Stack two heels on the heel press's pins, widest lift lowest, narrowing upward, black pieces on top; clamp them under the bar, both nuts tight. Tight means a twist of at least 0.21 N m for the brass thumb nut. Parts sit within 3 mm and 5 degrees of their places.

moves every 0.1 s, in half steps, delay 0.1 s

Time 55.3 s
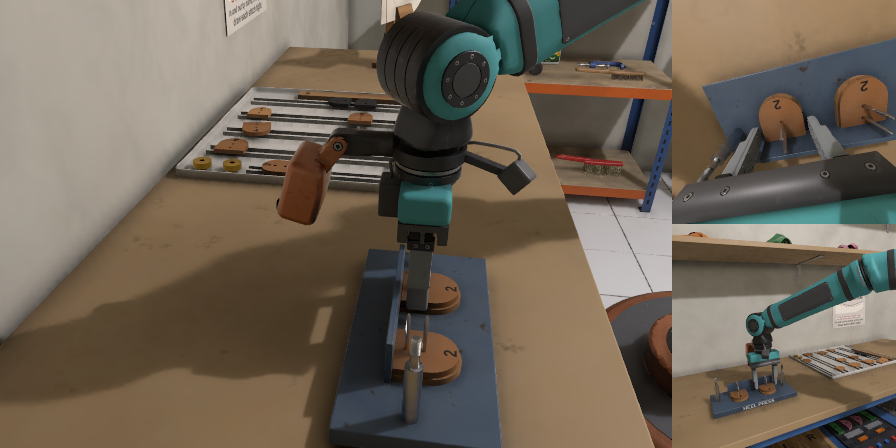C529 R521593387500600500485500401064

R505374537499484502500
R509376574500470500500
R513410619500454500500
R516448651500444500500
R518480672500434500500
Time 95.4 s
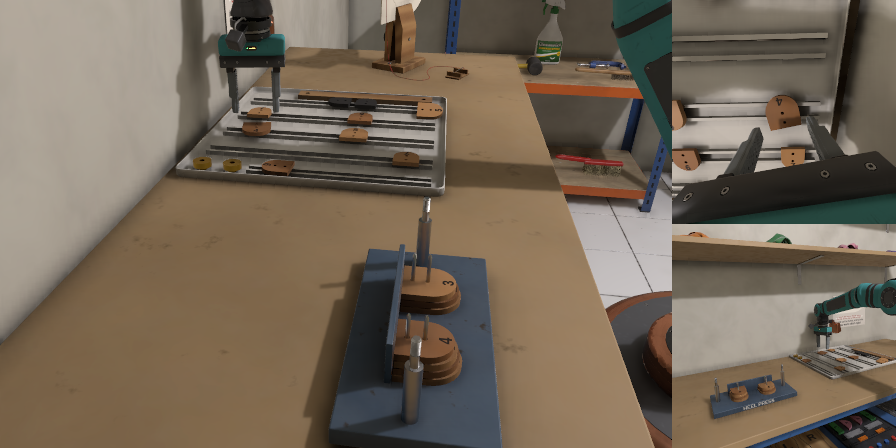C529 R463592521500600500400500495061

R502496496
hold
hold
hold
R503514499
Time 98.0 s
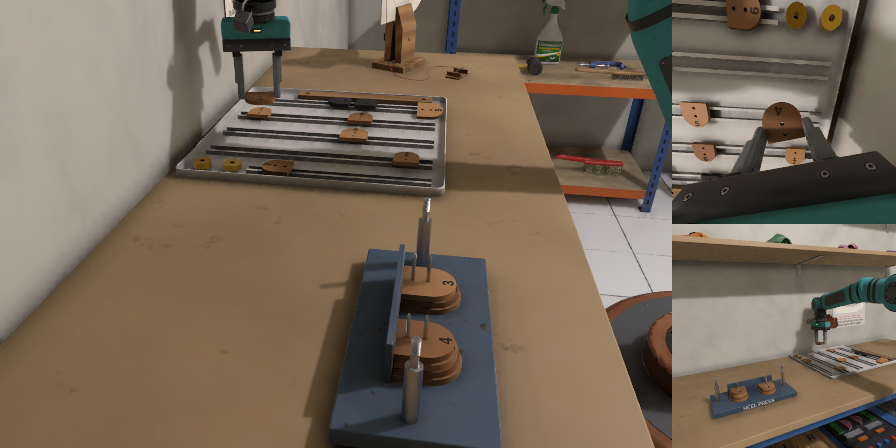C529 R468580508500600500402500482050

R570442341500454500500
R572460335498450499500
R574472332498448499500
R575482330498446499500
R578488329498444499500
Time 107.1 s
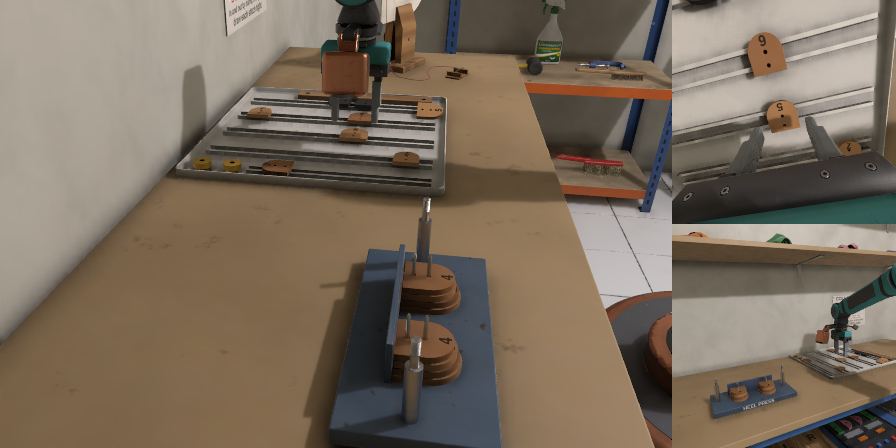C529 R508592510500600500599500483058

hold
R501498498
R500498496
hold
hold
R501498498
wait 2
R500512500
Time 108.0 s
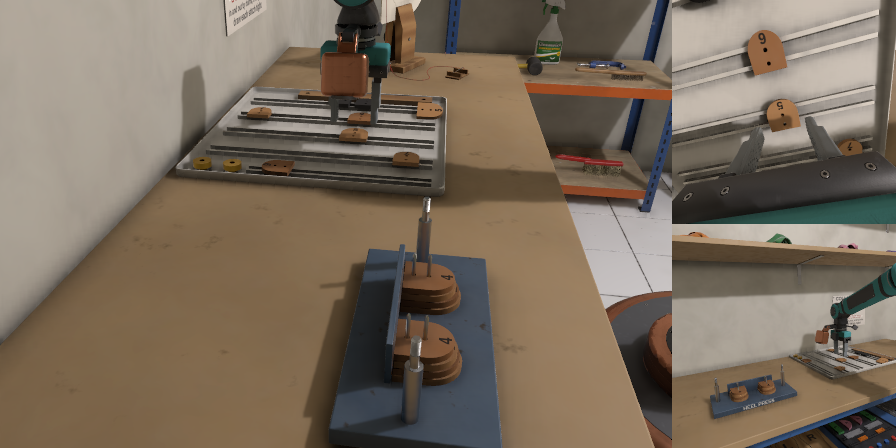C529 R507593509500600500599500483058

R500526500
R502536501
R503536499
R503526499
R501518498
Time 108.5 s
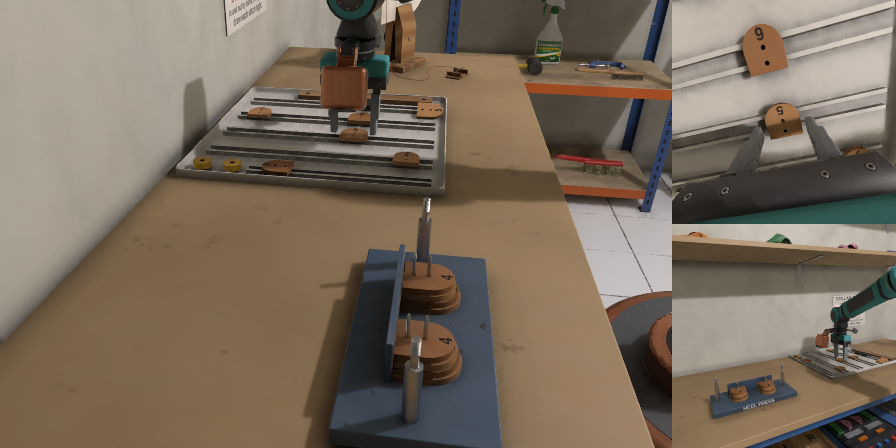C529 R507599509500600500599500483058

hold
hold
hold
hold
R503498499500500500484
hold
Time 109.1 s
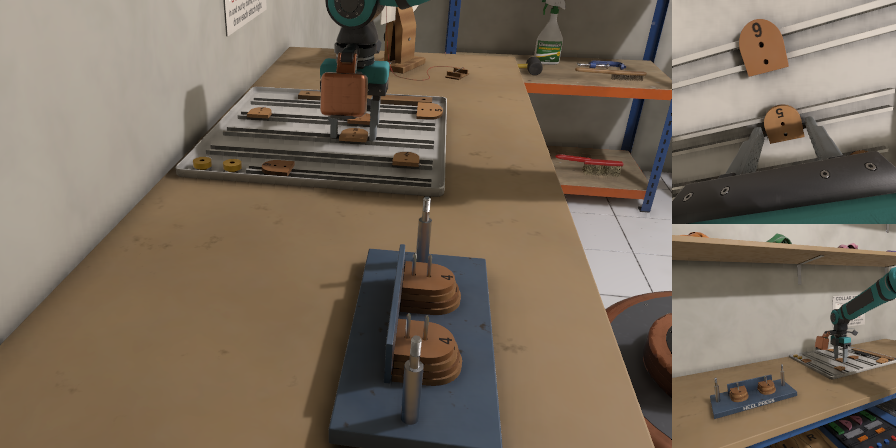C529 R507600509500600500599500483048

hold
hold
R502488501500500500492
R502474501
R501446494500502500500
R502418481500508500500
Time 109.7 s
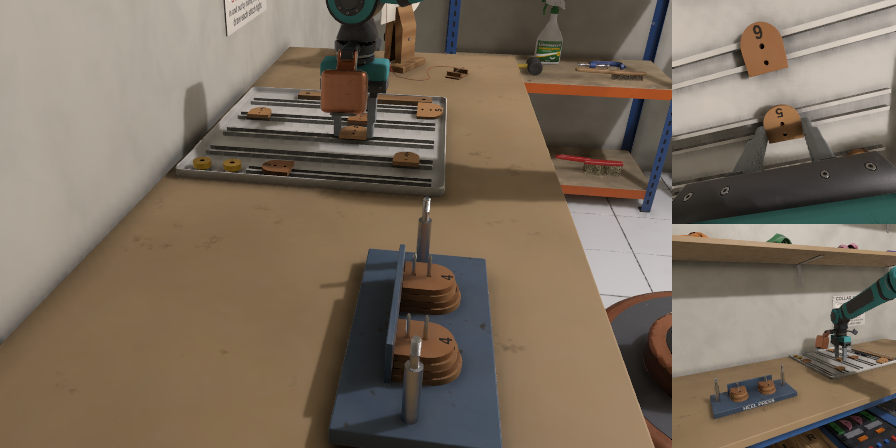C529 R507597509500600500599500483047

R504396451500516500500
R508388416500526500500
R509398380500534500500
R512416354500540500500
R512438339500546500500
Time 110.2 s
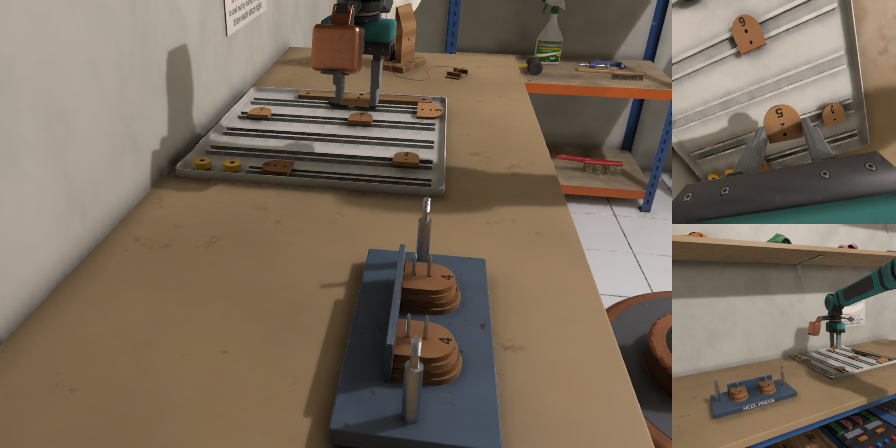C529 R508577492500600500594500466047

R512456333500550500500
R512470328498554499500
R513480327497556501500
R514488325497560501500
R514492325497560501500
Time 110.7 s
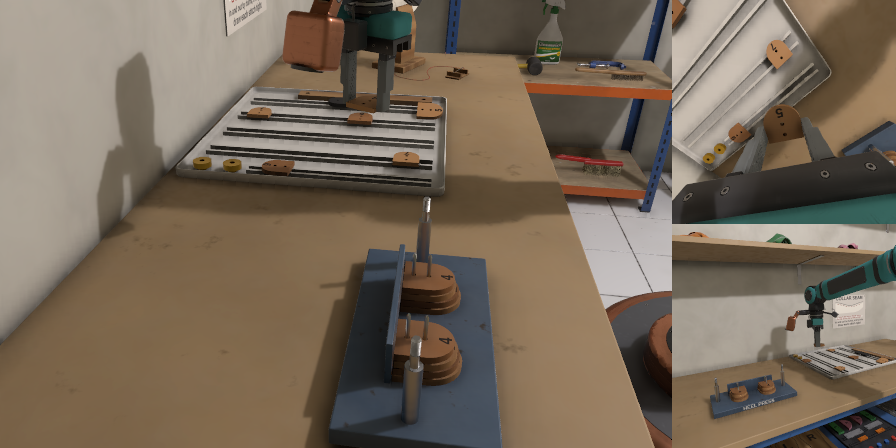C529 R511571458500600501575500433047

R514496325497562501500
R514498325498562499500
R514498325500562500500
R514498325500560500500
R512498324499558502500
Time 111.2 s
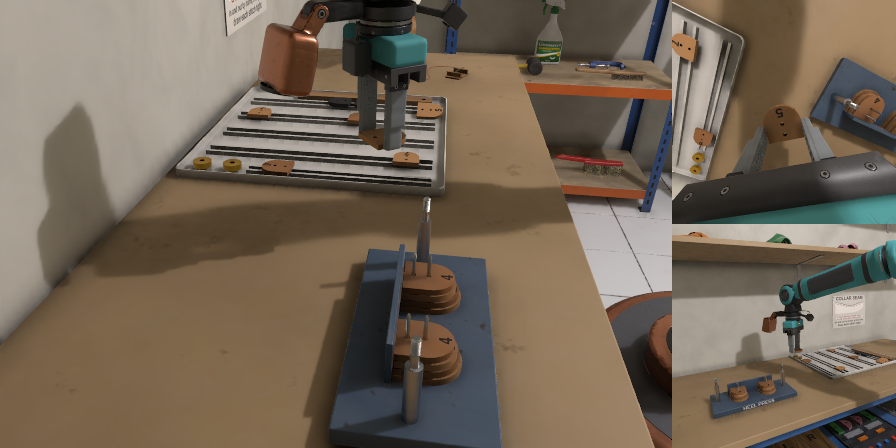C529 R513570422500600501540501408047

R512500324497556501500
R511500326497554501500
R513500327497552501500
R513500327498548499500
R513504327498542499500
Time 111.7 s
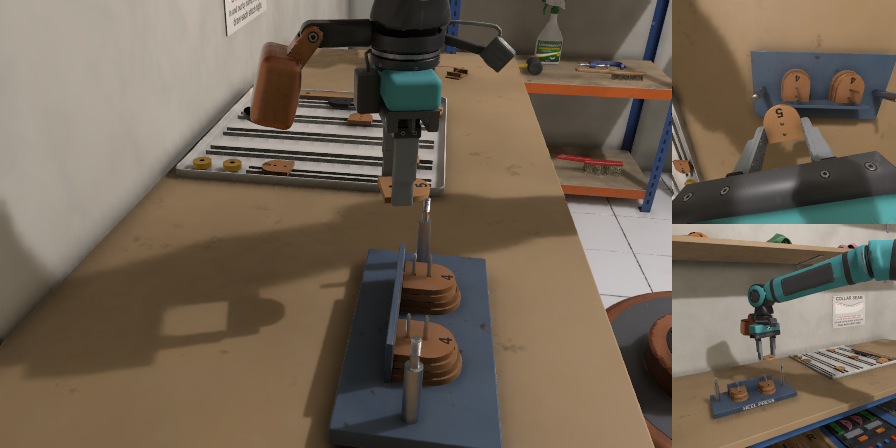C529 R515570387500600501502501400047

R513520342498534499500
R511548371498526499500
R508564412498518499500
R504566451
R503548479
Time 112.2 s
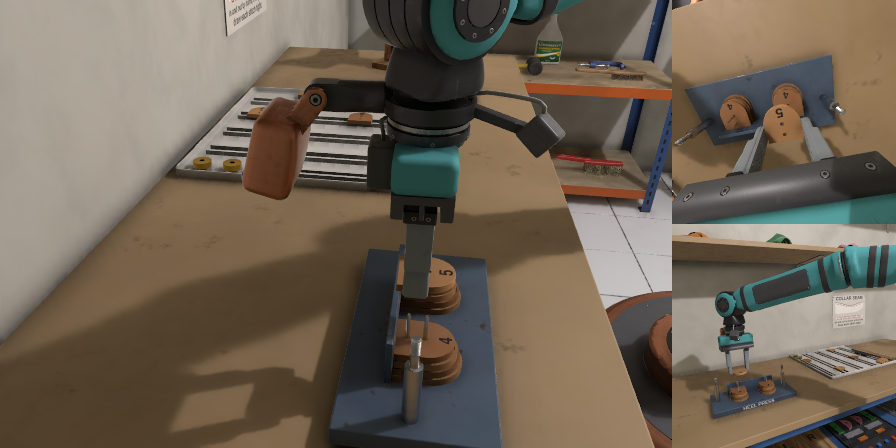C529 R517579362501600500484501401047

R502526495499500502500
hold
hold
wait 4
R503496503
hold
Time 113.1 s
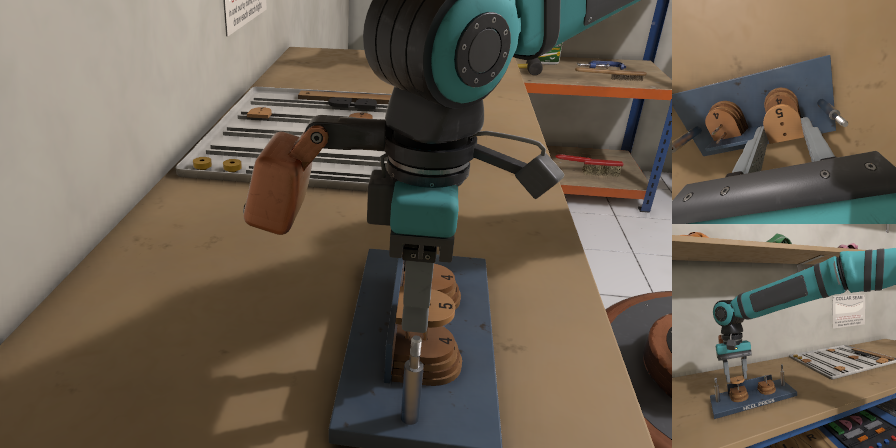C529 R517583361500600500484500401047

hold
hold
R501500503
R501502503
R501506503
R504508502
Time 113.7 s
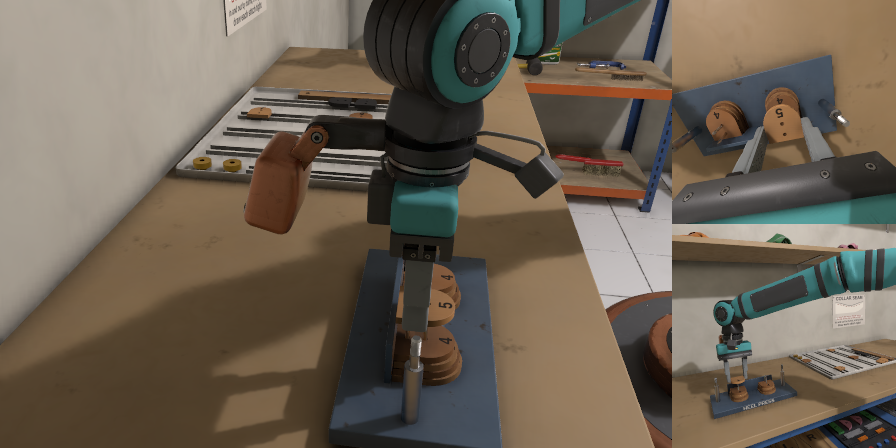C529 R517584362500600500484500401047

R504510502
R504510502
R502510501
R501512503
R501512503
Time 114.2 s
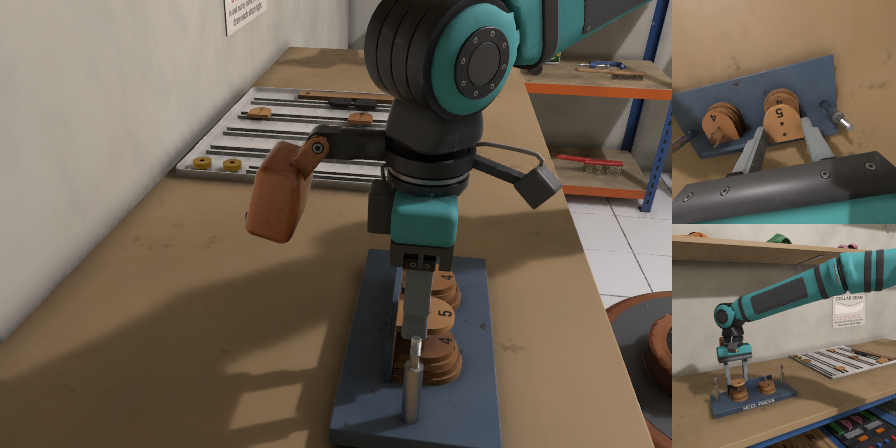C529 R517586361500600500484500401047

R504512502
R504512502
R504512502
R501512503
R501510503
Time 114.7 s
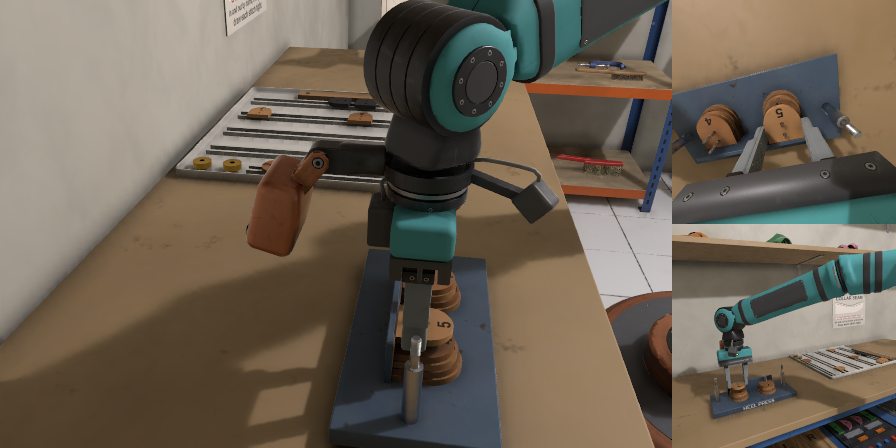C529 R517589361500600500484500401047

R501510503
R503508503
hold
hold
hold
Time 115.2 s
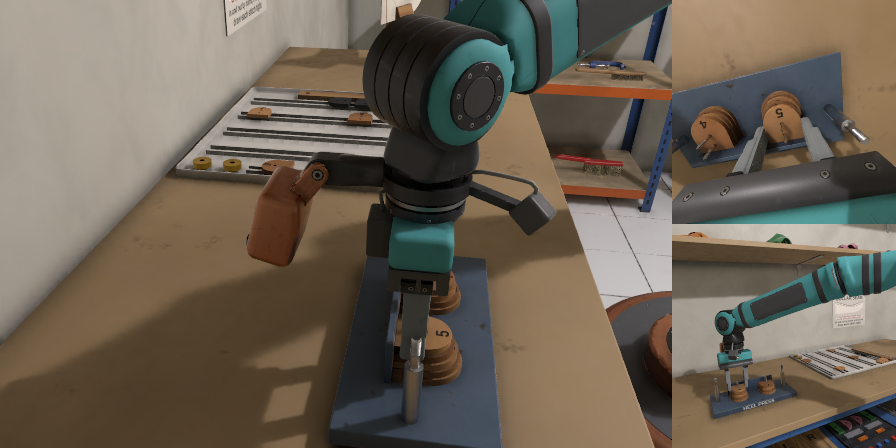C529 R517591362500600500484500401047

R501498503500500500510
R501498503500500500507
R502496501
R502480501
R504460502
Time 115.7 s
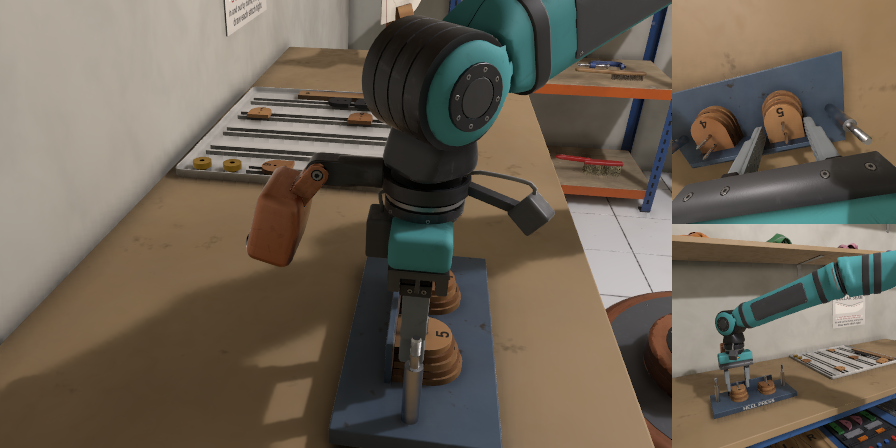C529 R517591362500600500484500401054

R504424506
R506398520
R511392559503500499500
R517408606504500500500
R523442648505500498500
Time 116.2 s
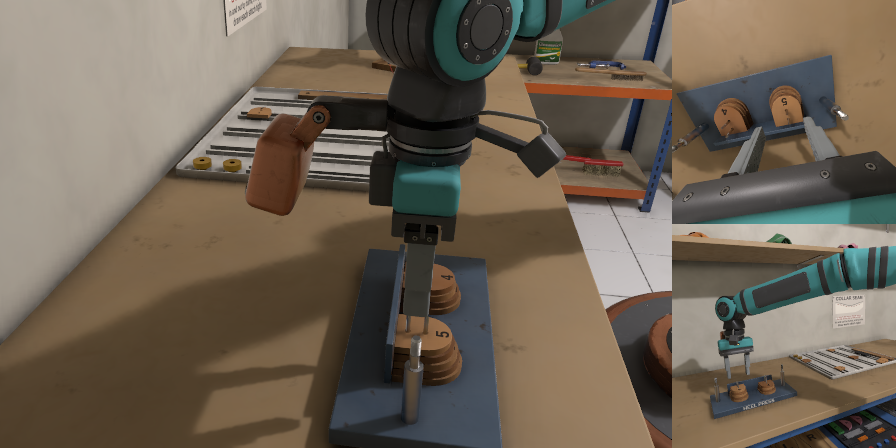C529 R518576366500600500484500401054

R525468671507500499500
R529488679507500499500
R530496681509500500500
R531498684509500500500
R531498684509500500500
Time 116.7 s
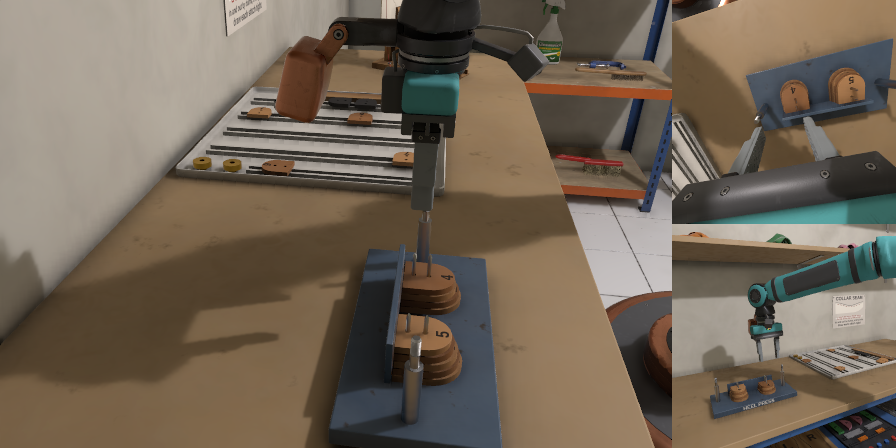C529 R523570400501600504484504401054

R528498685510500498500
R528498685510500498500
R528498685512500499500
R531498684512500499500
R531498684512500499500
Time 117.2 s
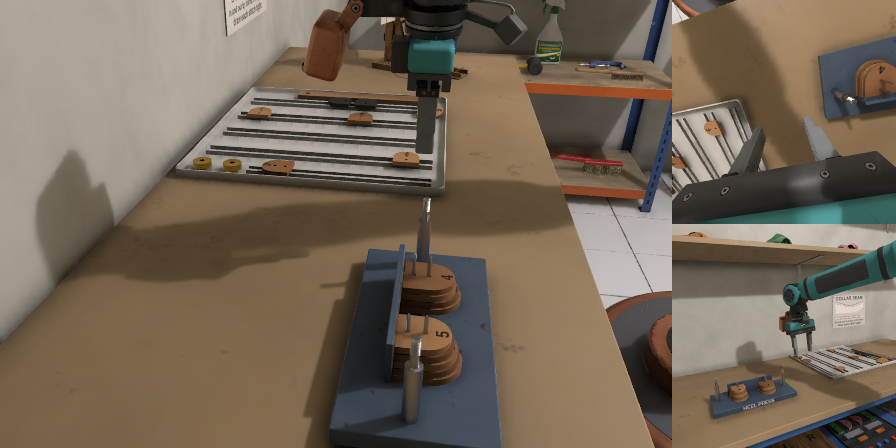C529 R528570437502599510484510402054

R529498683512500499500
R528498685512500499500
R528500685512500499500
R528498685512500499500
R529502683512500499500
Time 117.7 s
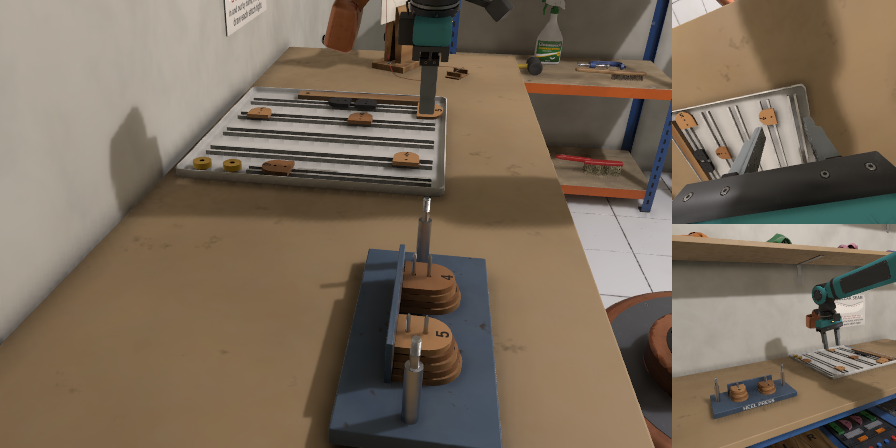C529 R533570474503599516484517403054

R529504683512500499500
R529510683512500499500
R529516683
R527526682509500500500
R527540678509500500500
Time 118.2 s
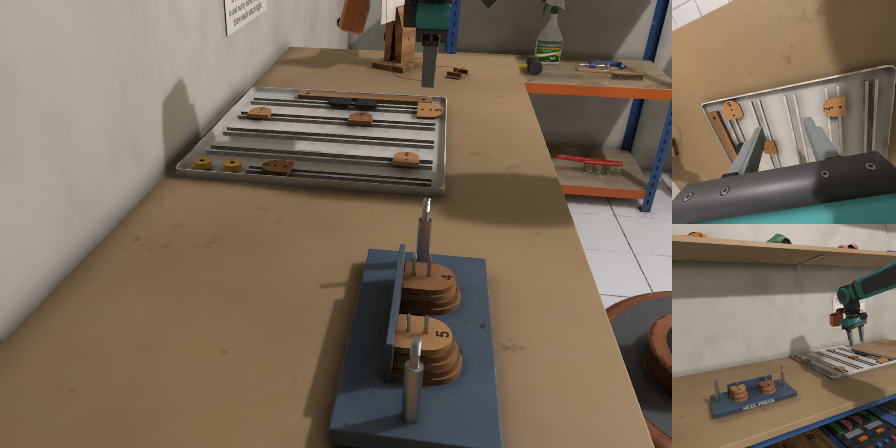C529 R539572511504598522484522404054

R526554669509498500500
R522572643509498500500
R518586613
R512584573
R506568540
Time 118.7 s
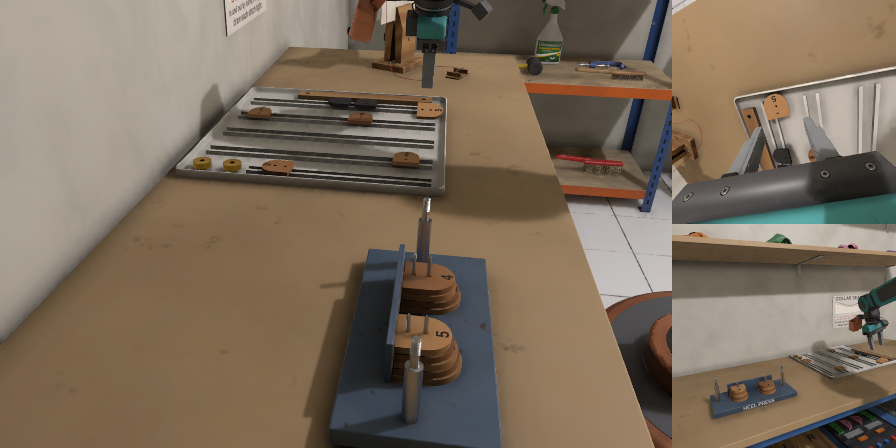C529 R543585541504597526485526405054

R504542515
hold
hold
hold
hold
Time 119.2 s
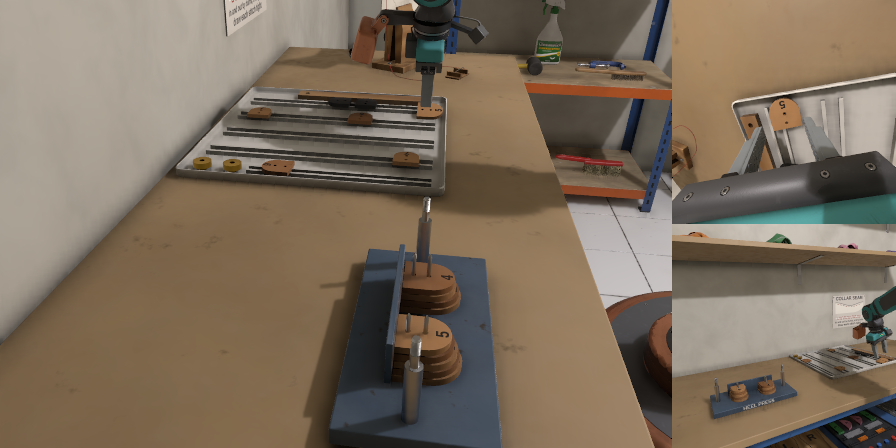C529 R543592544504596527485527405054

hold
R501498498
R500498496
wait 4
R503516503
R504530506500498500500
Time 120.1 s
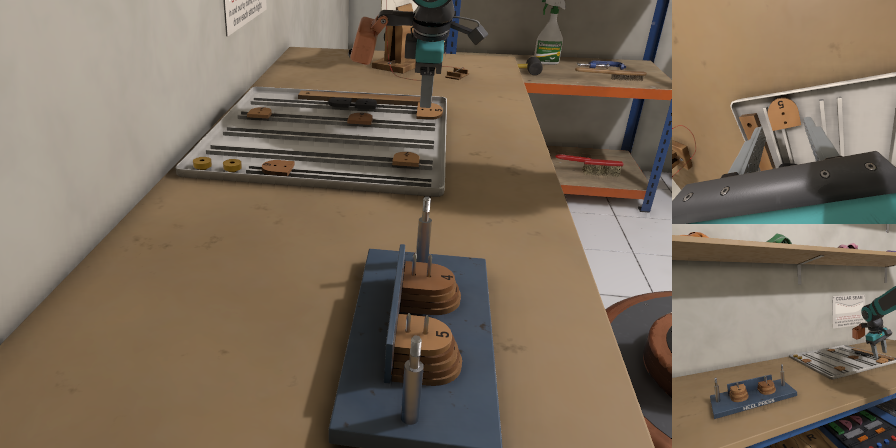C529 R543592544504596527485527405054

R505538509
R503532508
R502520505
R501514503500500500500
hold
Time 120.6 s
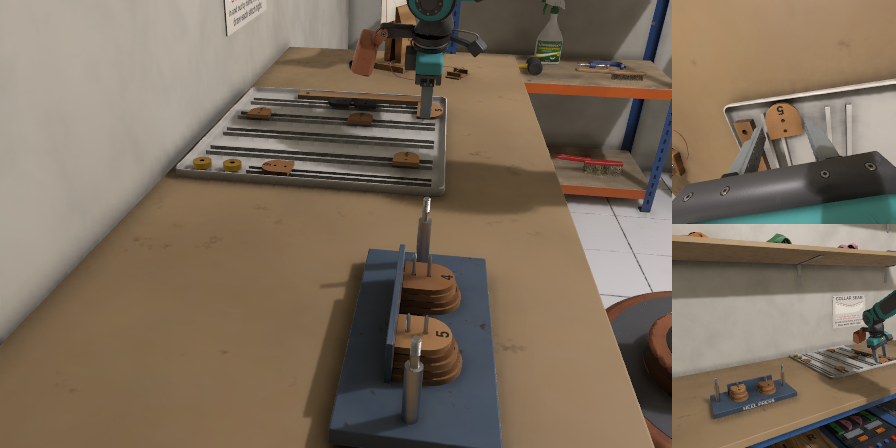C529 R544599545504596527486527405054

hold
hold
hold
R503498499500500500488
hold
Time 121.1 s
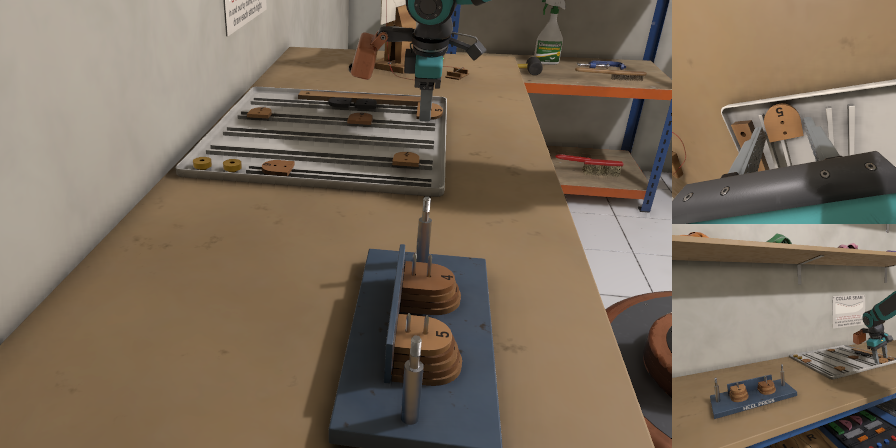C529 R544600545504596527486527405048

hold
R501498498500500500491
R501488498
R501472498
R500444491
R498412475
R494392445497500501500
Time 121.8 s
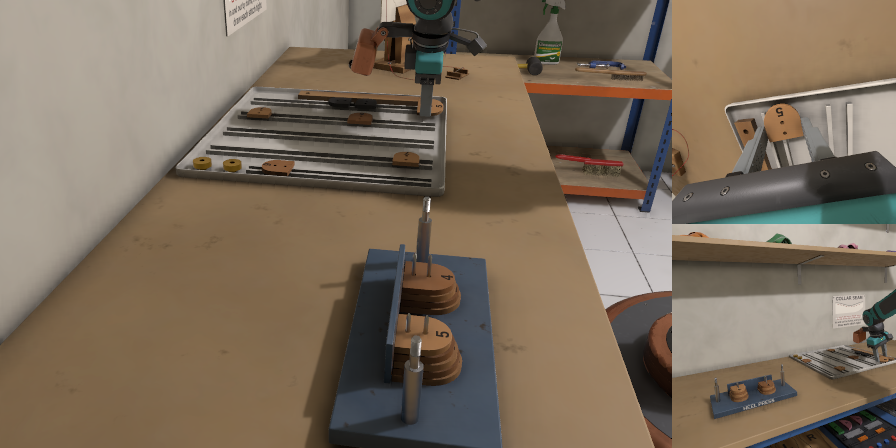C529 R543595545504596526486527405047

R487386405496500500500
R484398368493500501500
R480420342491500500500
R477440328491500500500
R475460319490502502500
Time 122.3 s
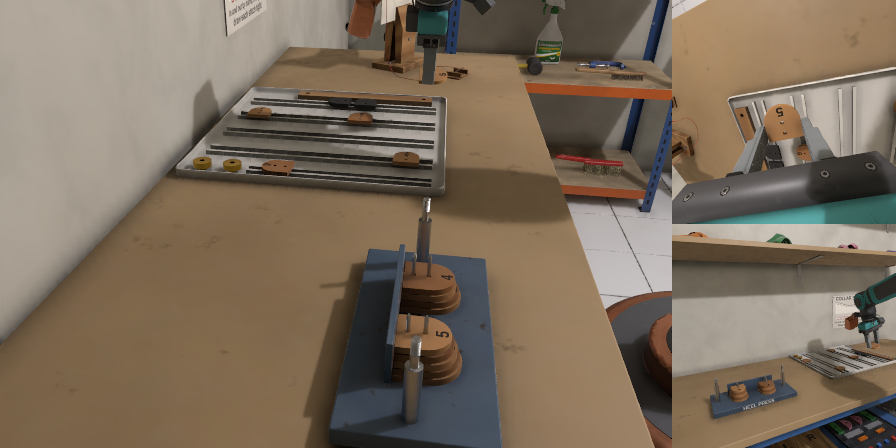C529 R541575523504597524486524404047

R474472316488502501500
R475482314488502501500
R475490314487500501500
R475496314488500501500
R475498314488500503500
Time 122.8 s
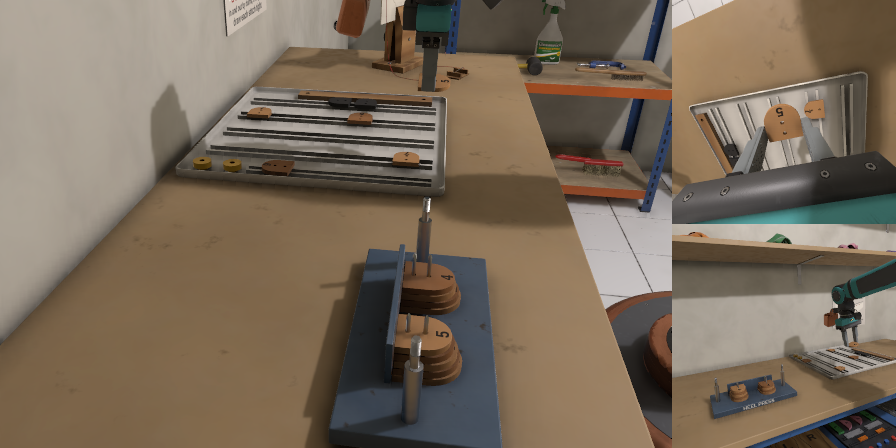C529 R535570487503598517485518403047

R477500315488500503500
R477500315486502502500
R475500314487502501500
R475500314487502501500
R475500314488500501500
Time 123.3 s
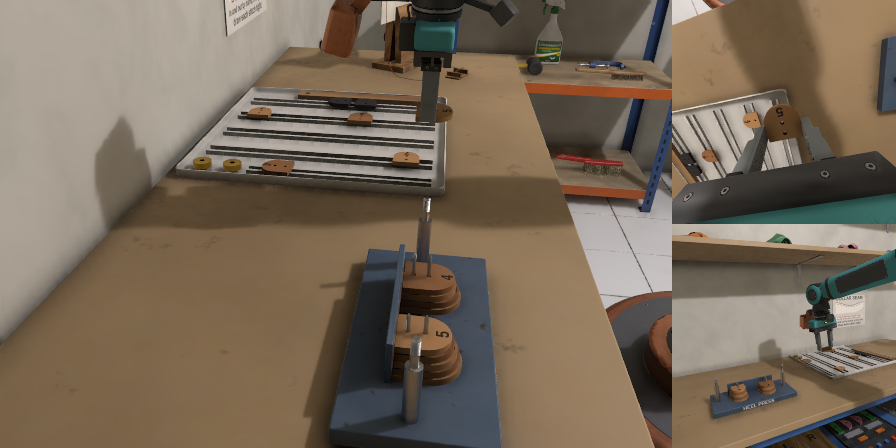C529 R530570449502599510484510402047

R475502314488500501500
R475500314488500501500
R475500314488500501500
R475502314490500502500
R477516328492500503500
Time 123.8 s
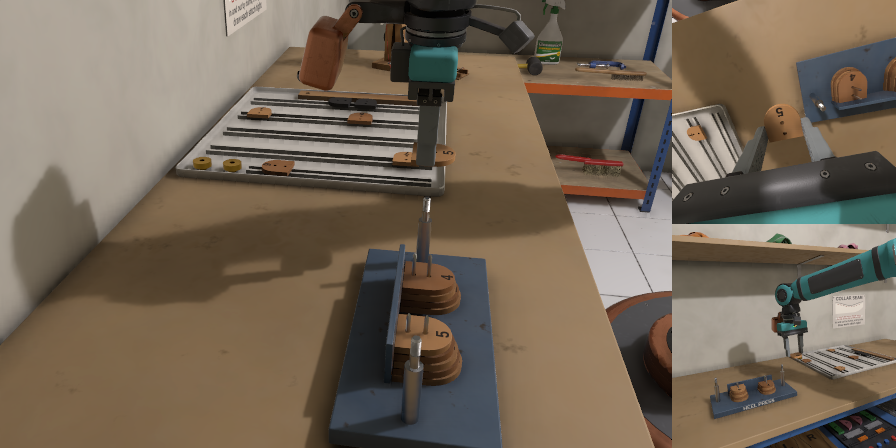C529 R525570412501600504485504401047

R481542354493502501500
R487560396
R493564440
R497550472
hold
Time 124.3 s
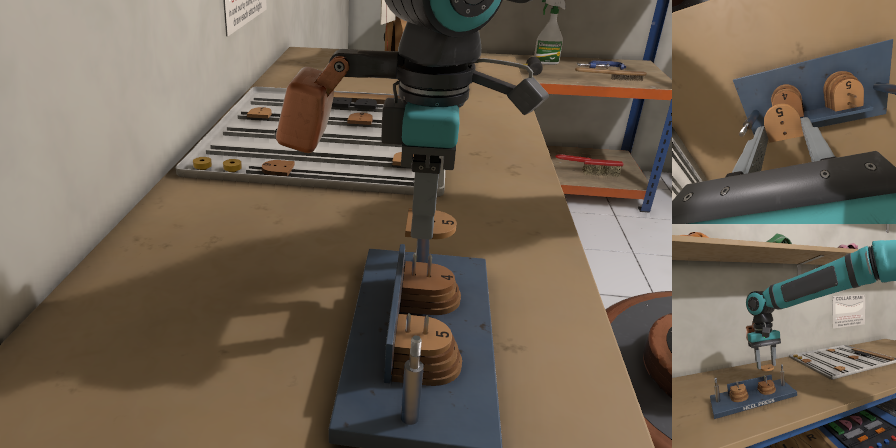C529 R521579388500600501484501401047

R501512498
hold
R502498501
hold
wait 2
R503496503
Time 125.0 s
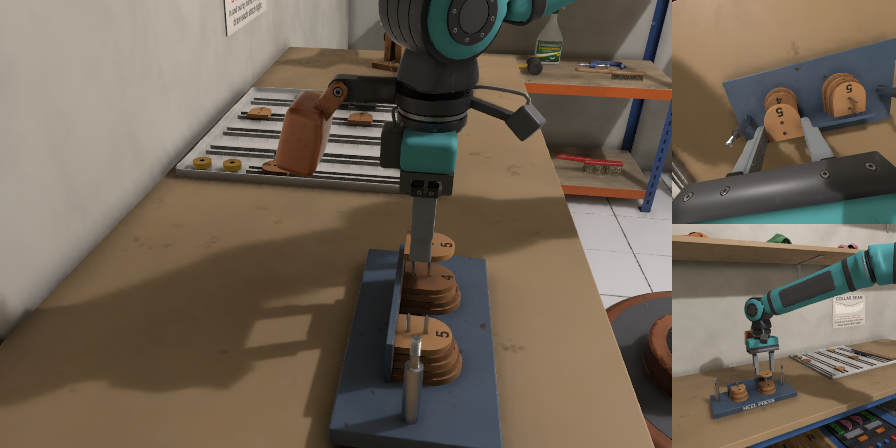C529 R521582387500600500484500401047

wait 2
R503498503
R503500503500498500500
R503504503
R504508502
R502510501
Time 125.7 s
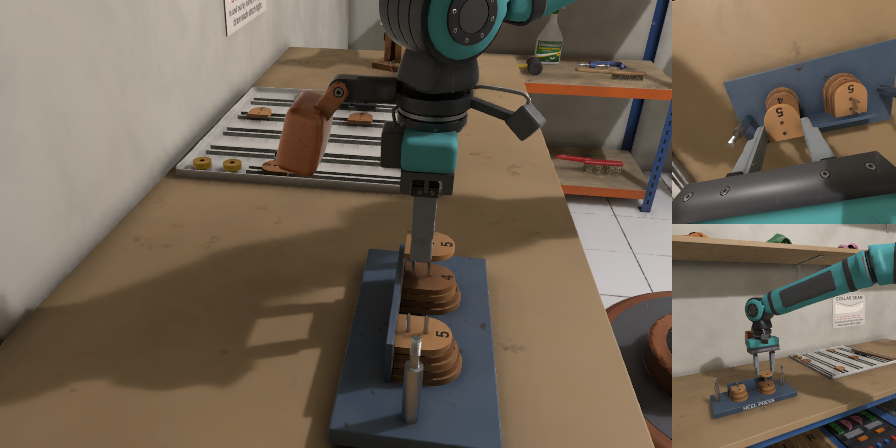C529 R522583387500600500484500401047

R502510501
R502510501
R502510501
R503512503
R503512503
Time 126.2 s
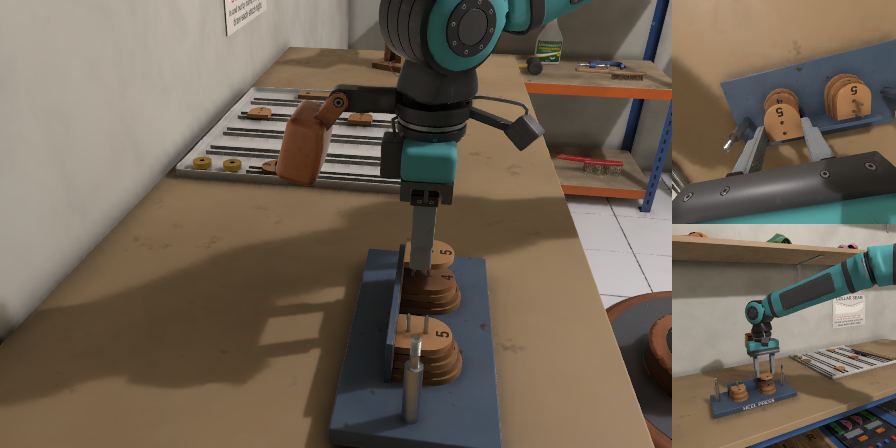C529 R521585387500600500485500401047

R503512503
R503512503
R501512503
R501510503
R501510503
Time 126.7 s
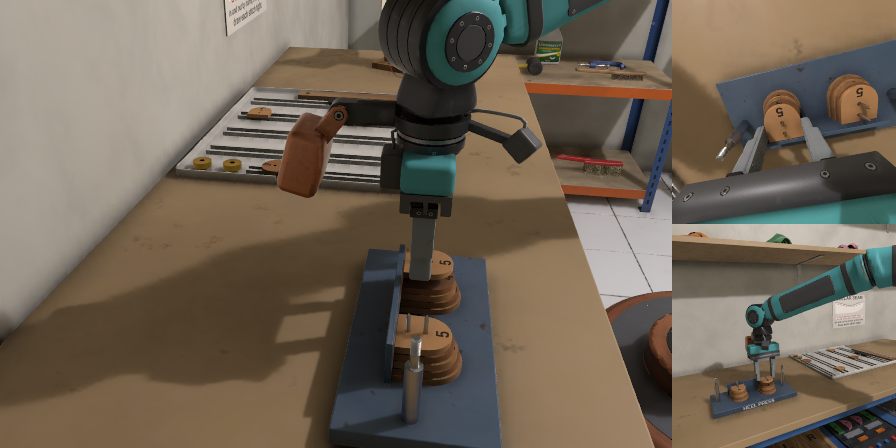C529 R522588387500600500485500401047

R503510503
R503508503
hold
hold
hold
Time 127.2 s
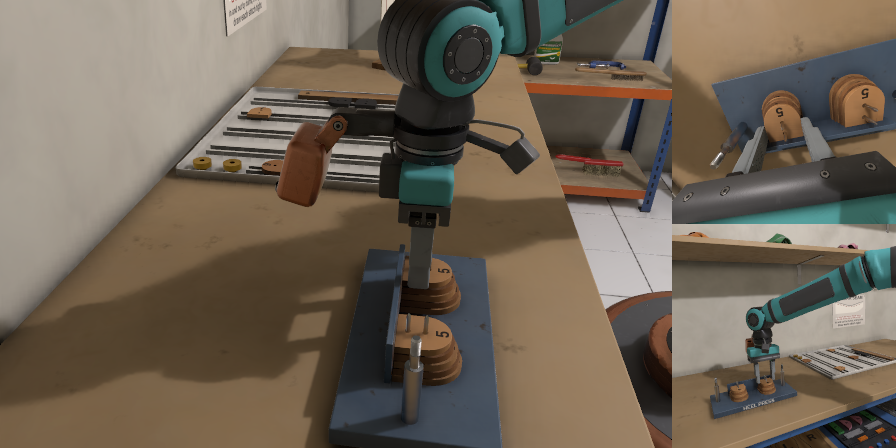C529 R521590387500600500485500401047

R503498503500500500510
R503498503500500500508
hold
hold
R503494499
R502482501
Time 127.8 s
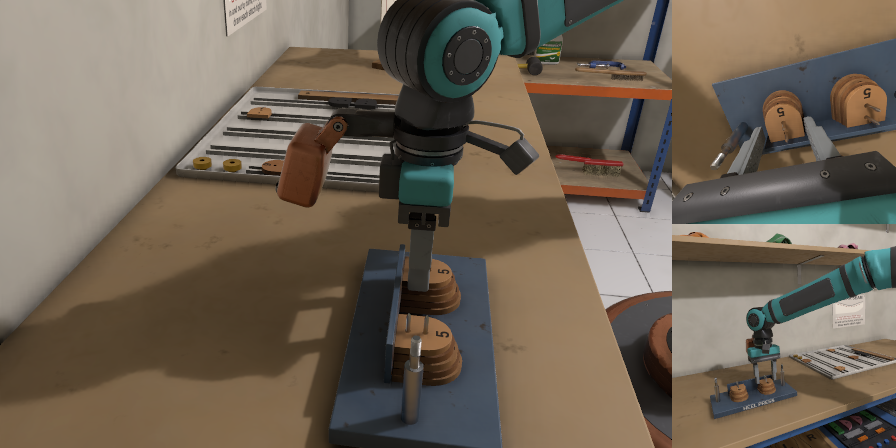C529 R521590387500600500485500401055

R502462501
R501430507500498500500
R501404518500492500500
R499398556500484500500
R495412601500474500500
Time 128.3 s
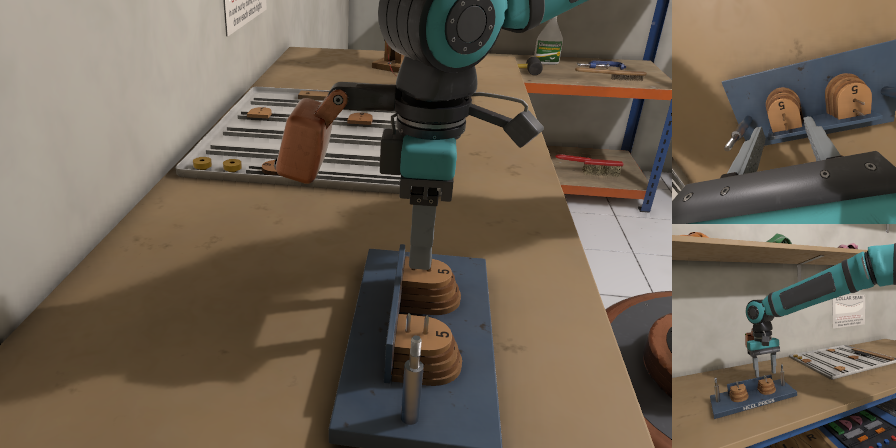C529 R521580389500600500487500401055

R493442641500466500500
R490468662500458500500
R491488671500454500500
R490496672500450500500
R491498675502446501500
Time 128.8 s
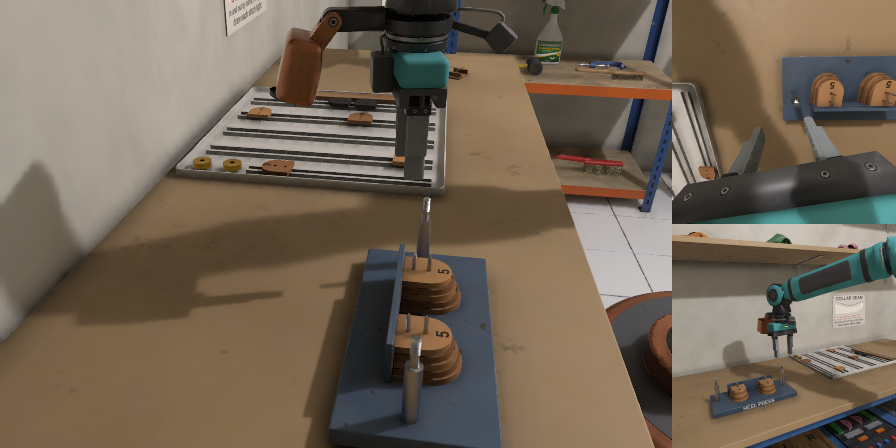C529 R519570417500600499513499401055

R490498677502442501500
R490498677502440501500
R490498677502440501500
R491500675502440501500
R491500675502438501500
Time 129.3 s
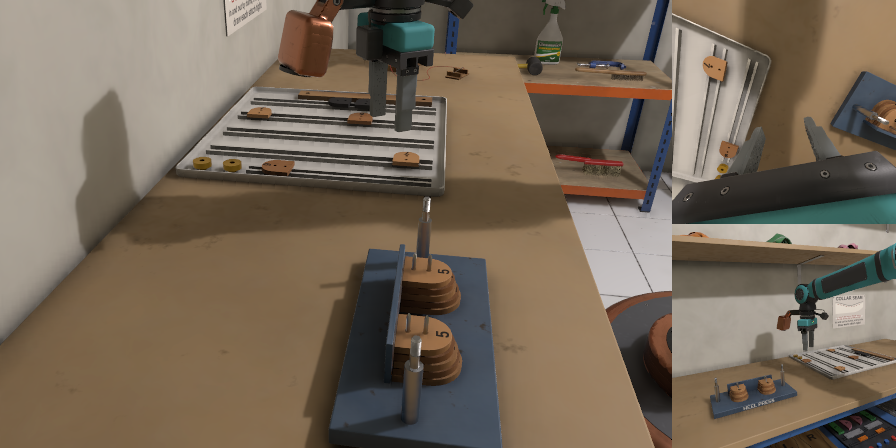C529 R516570452500600499551499414055

R491500675502438501500
R488502676502438501500
R488506676502442501500
R489512674500444500500
R489518674501446498500
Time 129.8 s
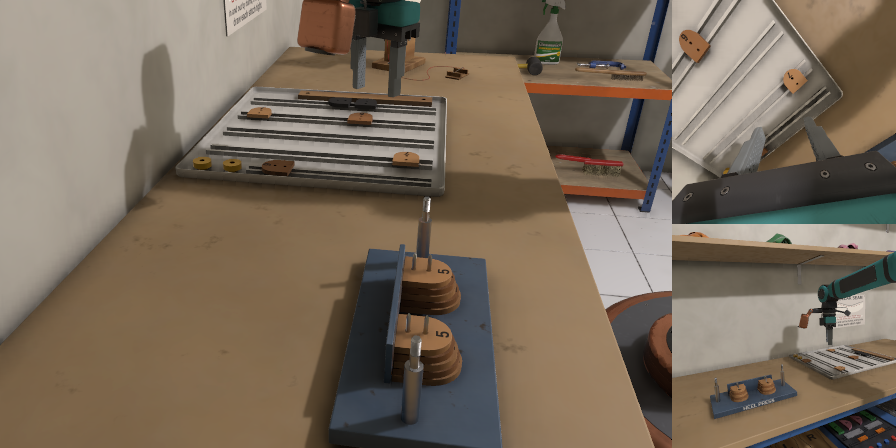C529 R514571488500600499582500443055

R490528672503448499500
R489542668503452499500
R491556660502458501500
R491574634502466501500
R494584604502474501500
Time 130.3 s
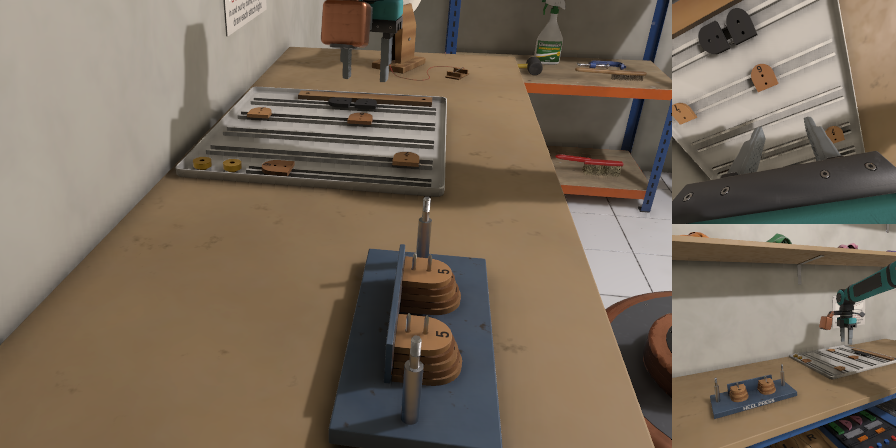C529 R511578521500600499597500474055

R496580564502482501500
R498564534
R500538511
R501518503
hold
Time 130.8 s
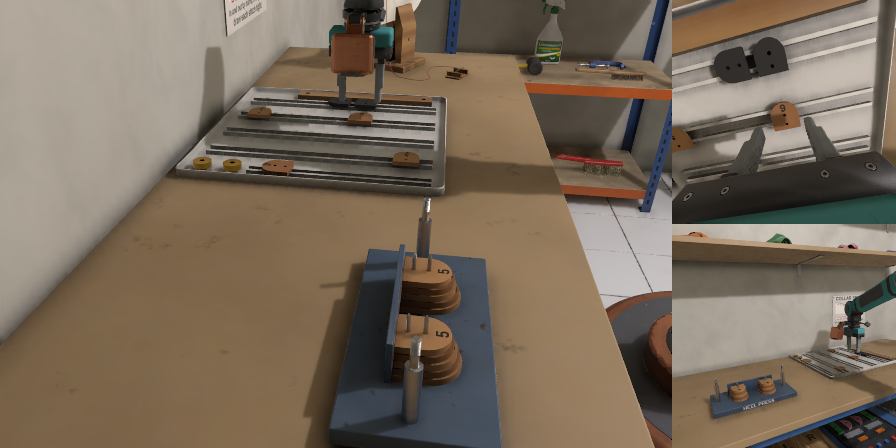C529 R511592533500600499599500484055

hold
hold
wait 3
R500498496
R501498494
hold
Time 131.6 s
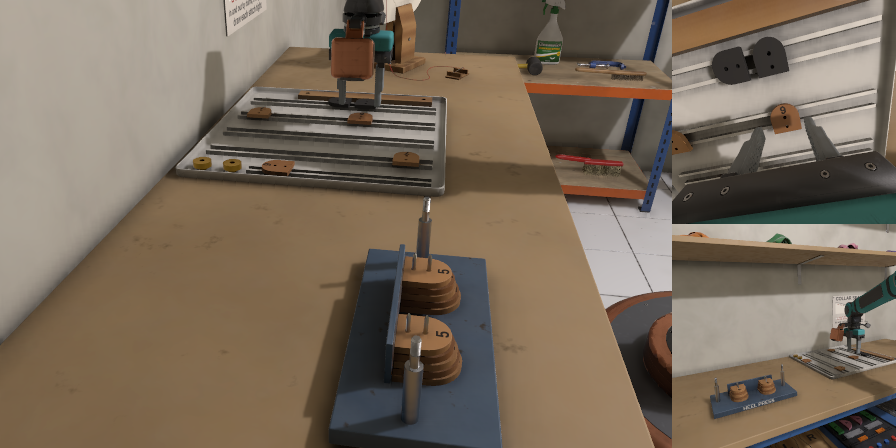C529 R510593533500600500599500484055

hold
hold
R503510497
R505524493
R505534493
R502534495
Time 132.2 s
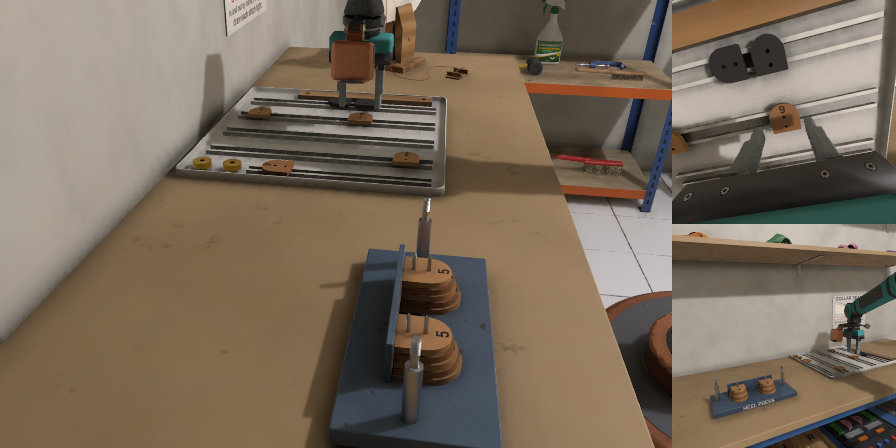C529 R511595532500600500599500484055

R502526496
R501518498
hold
hold
R503498499
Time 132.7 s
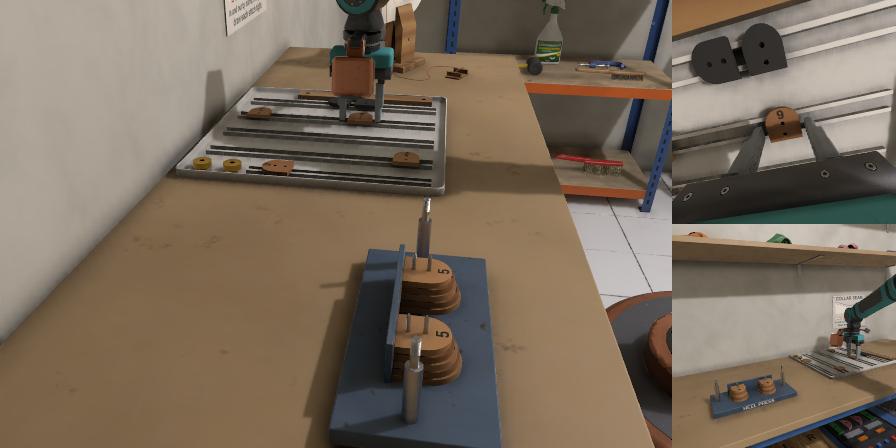C529 R511600532500600500599500484055

hold
hold
R501498498500500500484
hold
hold
R501498498500500500491
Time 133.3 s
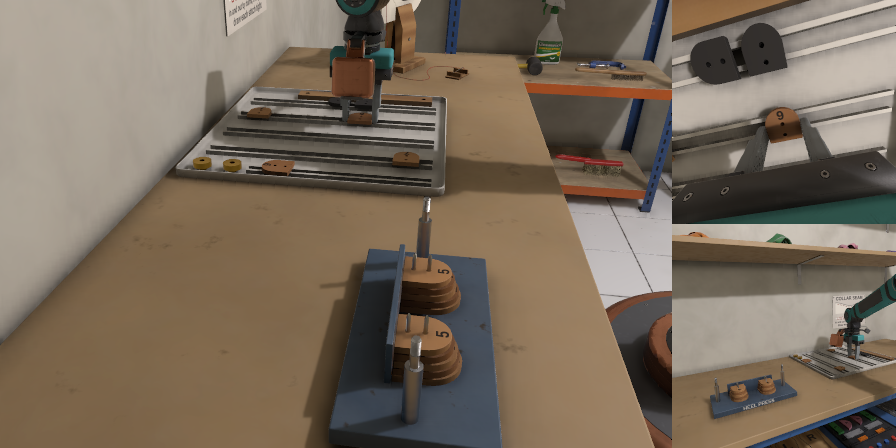C529 R511600532500600500599500484044

R503488499
R501472498
R502444490500504500500
R502412477502508501500
R504392445500516500500
R505386408500524500500
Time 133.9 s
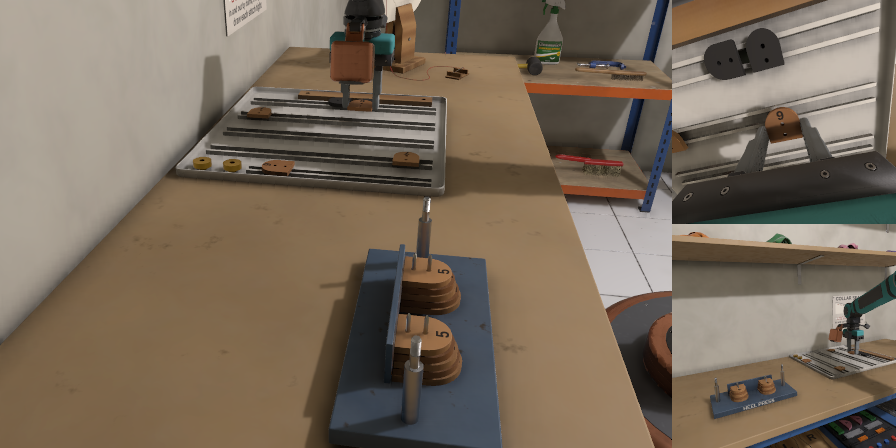C529 R511589529500600500598500481044

R506400372500532500500
R507418346500536500500
R507440330500540500500
R507458324500544500500
R507472320498548499500
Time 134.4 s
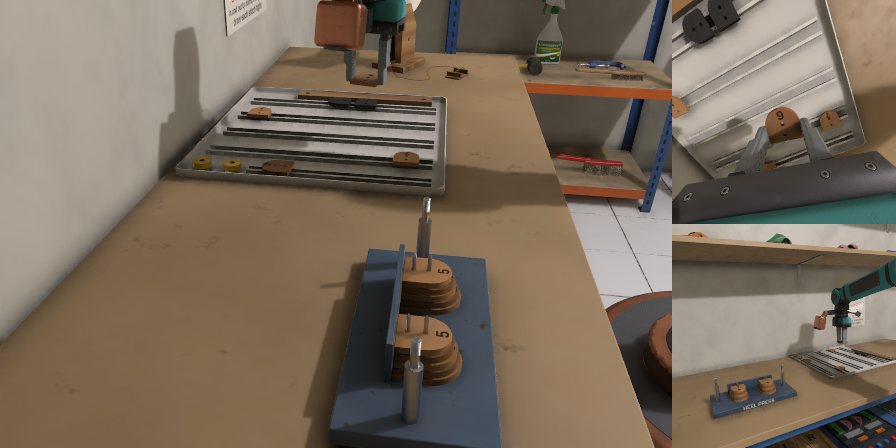C529 R512573499500600501590500456044

R508482318498550499500
R508488318497552501500
R508494318497554501500
R508496318497556501500
R508500318498556499500
